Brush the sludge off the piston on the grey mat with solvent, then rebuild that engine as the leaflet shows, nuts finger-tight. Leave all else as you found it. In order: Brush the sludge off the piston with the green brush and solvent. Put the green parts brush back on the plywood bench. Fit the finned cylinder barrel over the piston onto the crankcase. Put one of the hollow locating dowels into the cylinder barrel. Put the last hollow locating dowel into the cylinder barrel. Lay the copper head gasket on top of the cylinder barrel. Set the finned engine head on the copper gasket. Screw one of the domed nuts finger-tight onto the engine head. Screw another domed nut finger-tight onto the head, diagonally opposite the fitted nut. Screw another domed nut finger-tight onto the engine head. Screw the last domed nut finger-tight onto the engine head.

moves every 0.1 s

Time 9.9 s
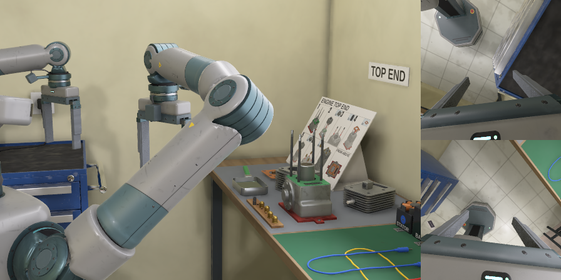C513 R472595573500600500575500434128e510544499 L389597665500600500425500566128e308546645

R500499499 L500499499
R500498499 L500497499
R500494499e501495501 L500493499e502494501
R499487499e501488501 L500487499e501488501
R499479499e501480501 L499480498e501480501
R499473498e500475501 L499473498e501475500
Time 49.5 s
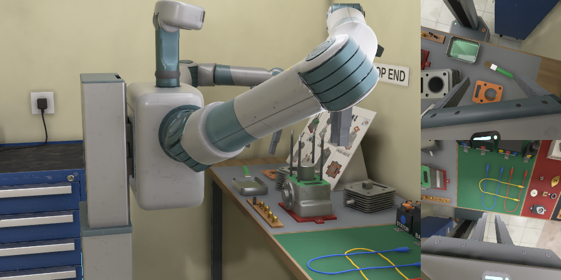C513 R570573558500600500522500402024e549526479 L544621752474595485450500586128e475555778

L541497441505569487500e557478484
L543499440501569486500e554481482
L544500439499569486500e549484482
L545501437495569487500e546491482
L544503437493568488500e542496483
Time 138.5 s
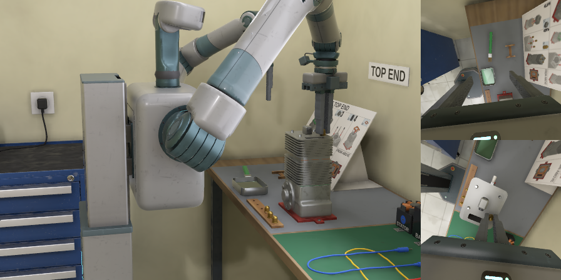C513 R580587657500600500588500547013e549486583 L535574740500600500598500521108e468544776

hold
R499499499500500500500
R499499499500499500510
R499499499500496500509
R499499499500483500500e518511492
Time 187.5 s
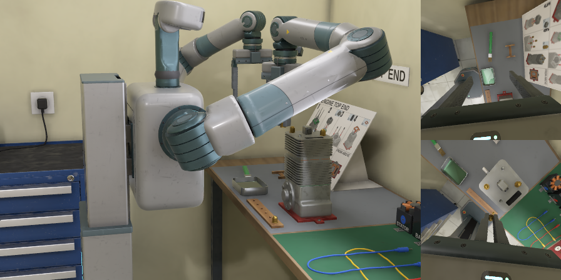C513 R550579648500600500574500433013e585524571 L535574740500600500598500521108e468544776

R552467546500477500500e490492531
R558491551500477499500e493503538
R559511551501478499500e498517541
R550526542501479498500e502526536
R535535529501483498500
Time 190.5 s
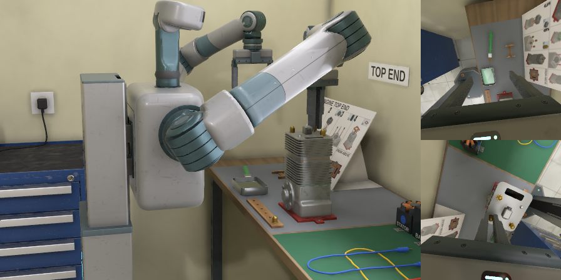C513 R577586672500600499406500465013e575515587 L535574740500600500598500521108e468544776

R498500501501577500500e481475505
R498500501501576500500
R498500501501576500500
R499500501501576500500e476476509
R499500501500577500500
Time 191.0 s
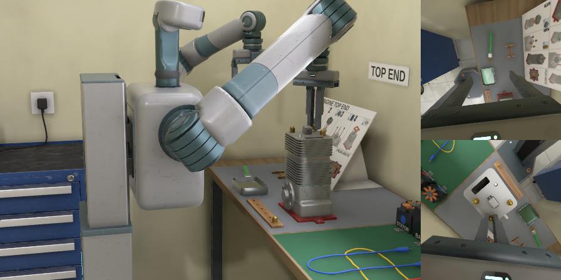C513 R577586672500600500425500566013e567504588 L535574740500600500598500521108e468544776

R499500501500577500500
R499500501500577500500
R500500501500577500500e468478517
R500500501500576499500
R500500501500576499500
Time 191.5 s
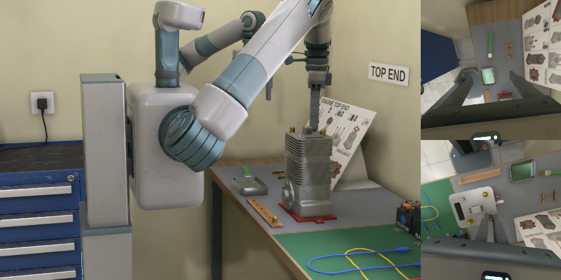C513 R577586672499600500525500597013e555494593 L535574740500600500598500521108e468544776

R500500500500572499500
R500500500500553500500
hold
R500500500500511500500
hold
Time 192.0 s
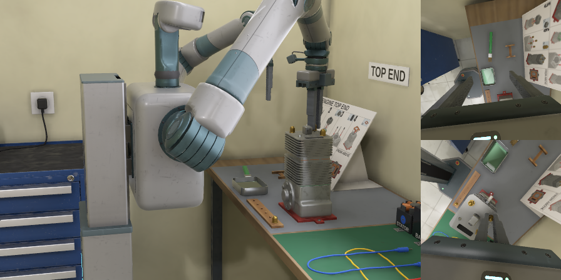C513 R577586672500600500573500568013e546490598 L535574740500600500598500521108e468544776

hold
hold
R499500499500475500510e530516487
R500499499500450499509e545525480
R500499499500431500500
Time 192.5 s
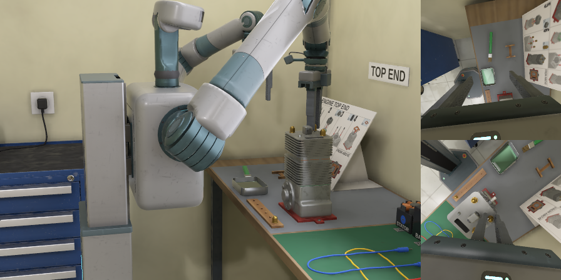C513 R576586673500600500558501581023e552493595 L535574741500600500598500521108e468544776

R502498497501425499500
R500498498501423500500
R498498498501423500500
R498499499500423500500
R500499499500423500500e524527496
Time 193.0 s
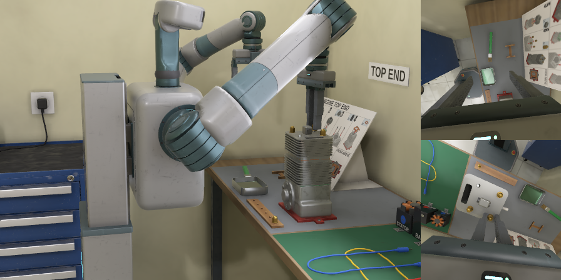C513 R577586672500600500455500589022e567504588 L535574740500600500598500521108e468544776

R500499499500423499500
R500499499500423500500
R499499498500423500500
R499499498500423500500
R499499498500423500500e516526500
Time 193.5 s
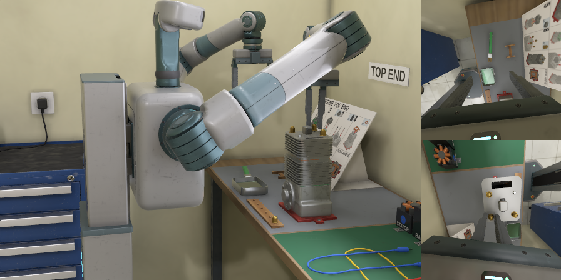C513 R577586672500600500401500490022e576515587 L535574740500600500598500521108e468544776

R499500498500424500500
R499500499500427500500e509518503
R499499499500431500500
R499499499500431500500e507515503
R499499499500429500500
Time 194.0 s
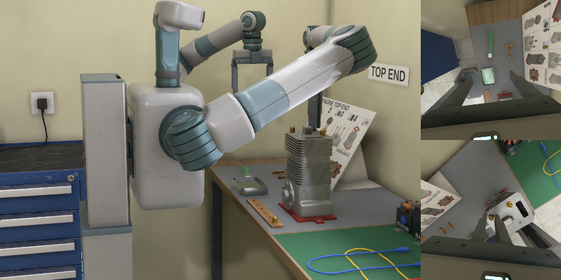C513 R577586672500600500457500410022e580522587 L535574740500600500598500521108e468544776

R499500498500426500500
R499499499500424500500
R499499499500423500500e508521505
R499499499500423499500
R499499498500423499500
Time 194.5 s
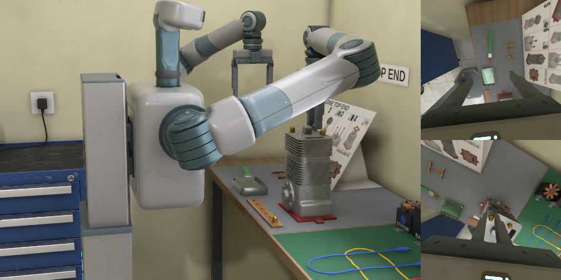C513 R577586673500600500550500414022e584531588 L535574740500600500598500521108e468544776

R499500498500423499500
R499499498500438500500
R500500499500462500500
R499499499500483500500
hold
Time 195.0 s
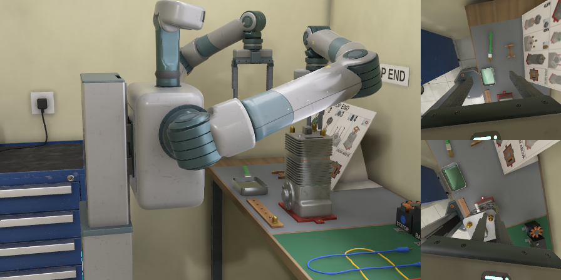C513 R577586673500600500596500474022e586536589 L535574740500600500598500521108e468544776

hold
hold
R500499498500524500478e497493500
R500499498500548500500
R499499498500567500500
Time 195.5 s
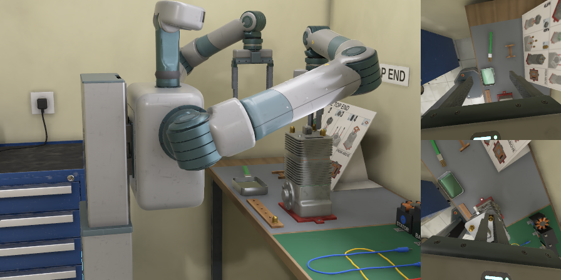C513 R577586672500600500584500446013e585535589 L535574740500600500598500521108e468544776

R499499499500573500500
R499499499500574500500e493482499
R498499499500575500500
R498499499500575500500
R498499499500575500500
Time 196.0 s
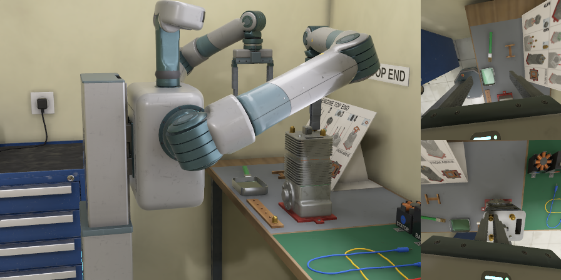C513 R577586672500600500495500400013e582527587 L535574740500600500598500521108e468544776

R498499500501575500500e490480500
R498499500501574500500
R498499500501574500500
R498499500501575500500e487478502
R498499501501575500500
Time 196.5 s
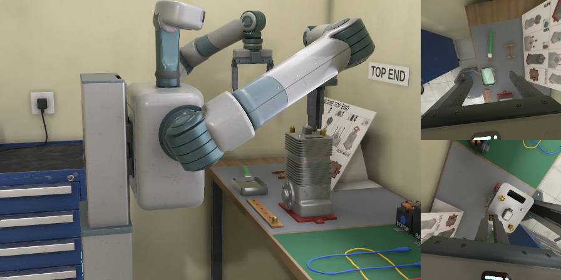C513 R577586672500600500415500447013e578518587 L535574740500600500598500521108e468544776

R499499501501575500500e483476503
R499499501501575500500
R499499501501575500500
R499499501501575500500e480476506
R499499501501574500500
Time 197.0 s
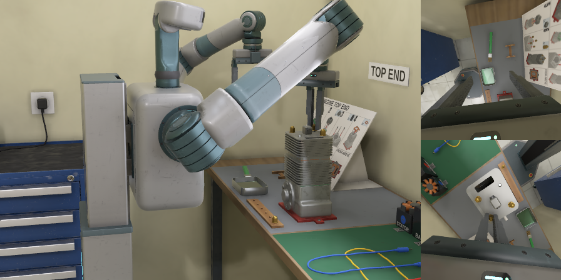C513 R577586672500600500418500557013e571508587 L535574740500600500598500521108e468545776

R499499501500574500500
R500499501500575500500
R500499501500575500500e472476512
R500499501500575499500
R500499500500575499500
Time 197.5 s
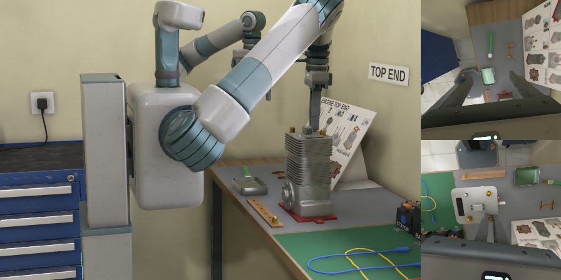C513 R577586672499600500510500599013e560498591 L535574740500600500598500521108e468544776

R500499500500575499500
R500499500500575499500
R500499500500571499500
R500499500500551499500
R500499499500528499500
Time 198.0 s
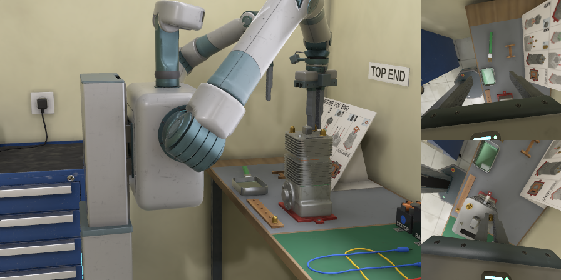C513 R577586672500600500584500554013e548490597 L535574740500600500598500521108e468544776

hold
hold
hold
hold
R499499499500475500510e529516489
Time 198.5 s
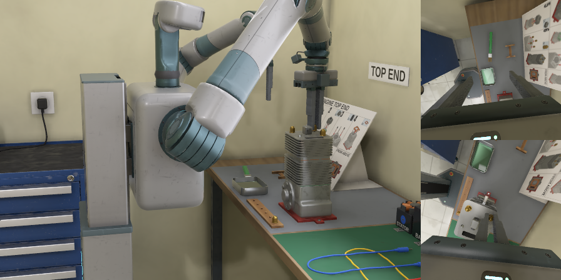C513 R577586672500600500589500546013e546490597 L535574740500600500598500521108e468544776

R499499499500450500509e544526481
R500499499500431500500
R501499498501425499500
R500499499501423499500
R498498499500423500500
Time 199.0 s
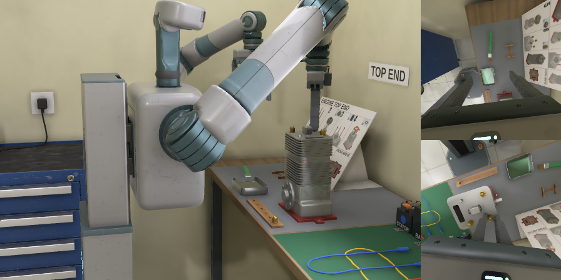C513 R577586672500600500512500599022e562500590 L535574740500600500598500521108e468544776

R499499499500423500500
R499499499500423500500
R500500498501423500500e523527496
R500499498500423500500
R499499498500423500500
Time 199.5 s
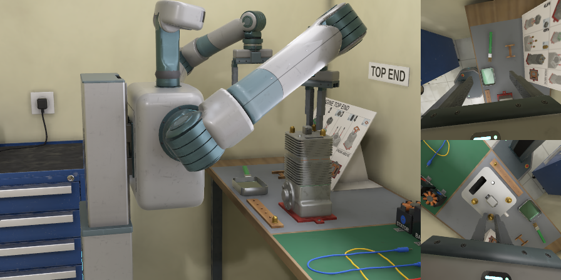C513 R577586672500600500424500565022e573511587 L535574740500600500598500521108e468544776

R499499499500423500500
R499499499500423500500
R500500499500424500500e514525502
R499500498500427500500e509517502
R499499498500431500500
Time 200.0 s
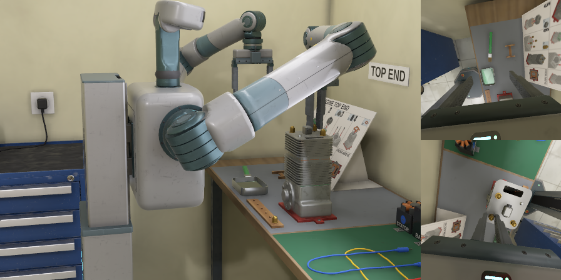C513 R577586672500600500411500454022e579521587 L535574740500600500598500521108e468544776

R498499498500432500500
R499499499500429500500e508519504
R499500499500426500500
R500499499500424500500
R499499499500423500500
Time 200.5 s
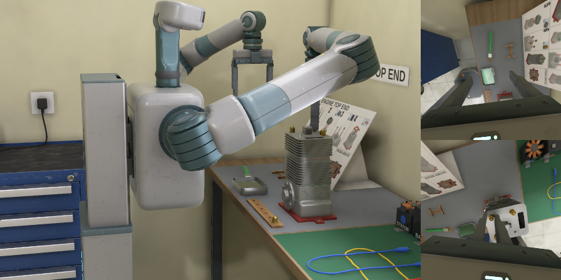C513 R577586672500600500494500400022e582528588 L535574740500600500598500521108e468544776

R499499498500423500500
R499499498500423499500e506519505
R499500498500423499500
R499499499500438500500
R499499499500461500500
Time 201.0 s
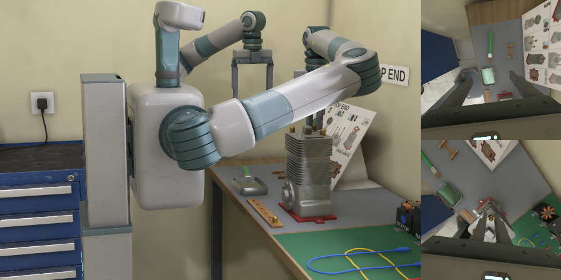C513 R577586672500600500582500442022e585536589 L535574740500600500598500521108e468544776

hold
hold
hold
hold
R499500498500525500478e493479498
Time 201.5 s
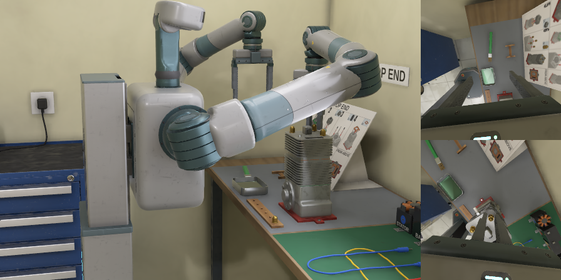C513 R577586673500600500586500449022e585537589 L535574740500600500598500521108e468544776

R499500498500549500500
R499499498500569500500
R498498499500575500500e490477498
R498498499500577500500
R498498499500576500500
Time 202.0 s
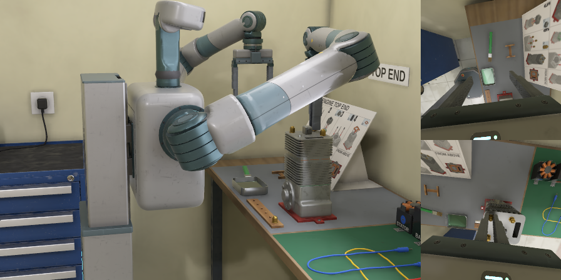C513 R577587672500600500508500400013e582526587 L535574740500600500598500521108e468544776

R498498500501573500500
R498498500501569500500
R498498500501569500500
R498498500501571500500
R498498501501574500500
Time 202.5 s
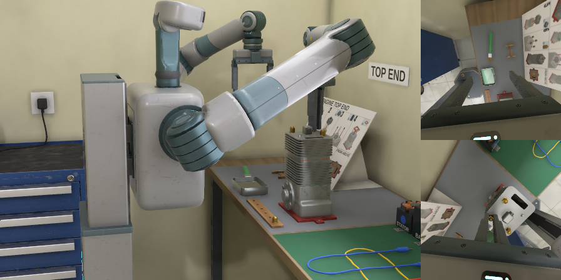C513 R577587672500600500420500440013e578519587 L535574740500600500598500521108e468544776

R498498501501576500500
R498498501501577500500e483476504
R499498501501577500500
R499498501501577500500
R499498501500577500500
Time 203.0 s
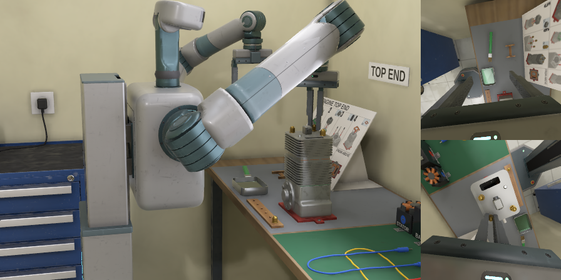C513 R577587672500600500410500544013e571509587 L535574740500600500598500521108e468544776

R499498501500577500500e476475509
R500498501500577500500
R500499501500578499500
R500499501500578499500
R500499501500577499500e468477516
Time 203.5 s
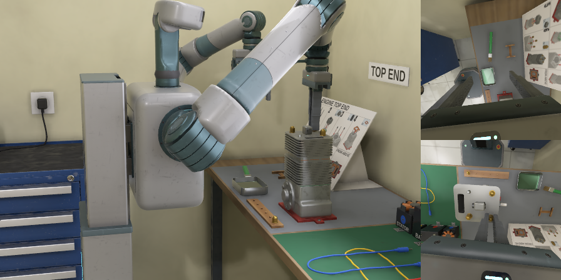C513 R577587672499600500487500599013e561499591 L535574740500600500598500521108e468544776

R500499500500577499500
R500499500500577499500
R500499500500577499500
R500499500500562499500
R500498499500538499500
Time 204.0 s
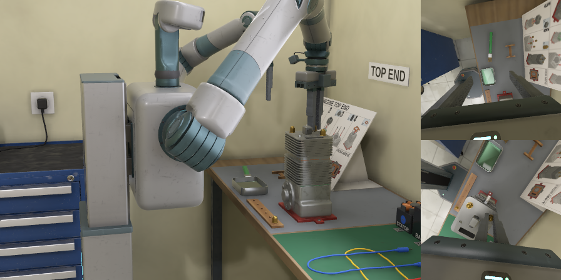C513 R577587672500600500584500554013e548490597 L535574740500600500598500521108e468544776

R500498499500517500500
hold
hold
hold
R499499499500475500510e529516488
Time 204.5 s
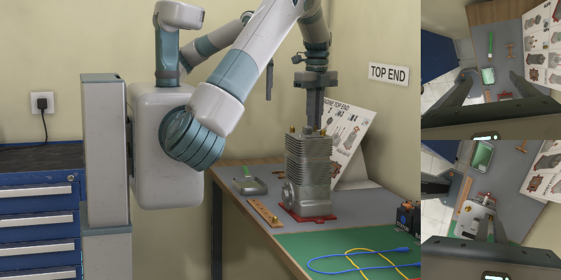C513 R577587672500600500589500546013e546489598 L535574740500600500598500521108e468544776

R499499499500450500509e544525480
R500499498500431500500
R501499498501425499500
R500498499501423499500
R498499499500423500500
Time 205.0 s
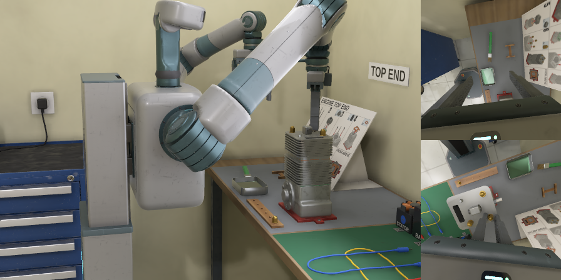C513 R577587672500600500512500599022e561499590 L535574740500600500598500521108e468544776

R498499499500423500500
R499499499500423500500
R500499498500423500500
R500499498500423500500e521527498
R499500498500423500500
